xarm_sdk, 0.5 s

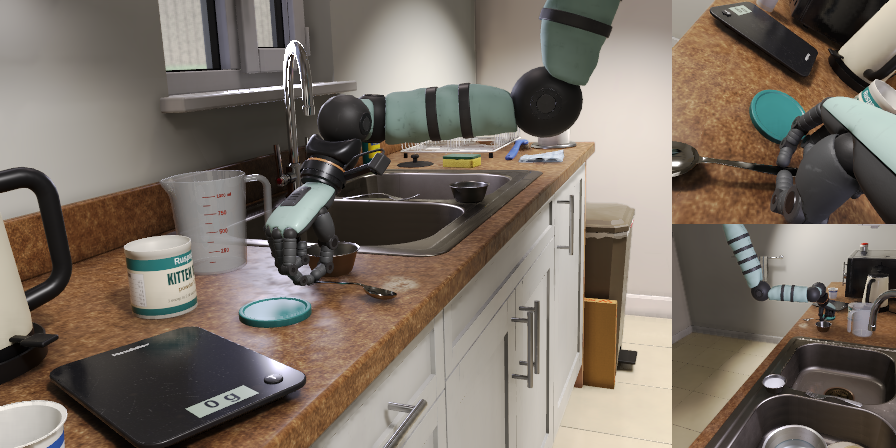R 375 263 152, -9 1 -100, 37 93 -2, 0, tips 15 35 108, 21 52 109, 5 44 67, -12 41 59, -27 38 54. Base. Camera -71 1044 429, 45 -87 -21, -89 -44 -6
arm.set_servo_cartesian([374.6, 263.2, 151.6, -178.8, -5.0, 158.3])
arm.set_gripper_position(0)
arm.move_thumb(14.9, 35.3, 108.1)
arm.move_index(21.3, 52.4, 109.3)
arm.move_middle(5.0, 44.4, 67.0)
arm.move_ring(-11.6, 41.3, 59.3)
arm.move_little(-27.3, 38.5, 53.9)
base.move(0.0, 0.0, 0.0)

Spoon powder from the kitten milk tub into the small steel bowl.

arm.set_servo_cartesian([380.3, 267.8, 188.5, -178.9, -5.1, 158.2])
arm.set_gripper_position(3)
arm.move_thumb(16.1, 39.2, 106.5)
arm.move_index(21.4, 49.5, 106.9)
arm.move_middle(5.0, 44.4, 66.9)
arm.move_ring(-11.4, 40.8, 59.9)
arm.move_little(-27.1, 38.5, 53.8)
base.move(-0.1, 0.0, 0.0)
